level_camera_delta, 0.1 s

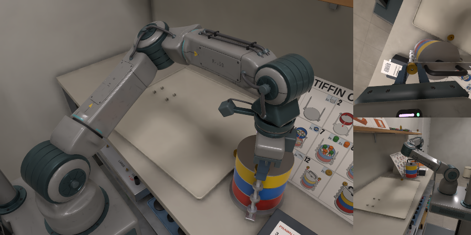R 160 461 368, 0 100 1, 30 -1 95, 27. Base. Camera 668, -3 64 77, 100 5 0

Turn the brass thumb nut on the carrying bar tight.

R500499501500499500515 B500500500
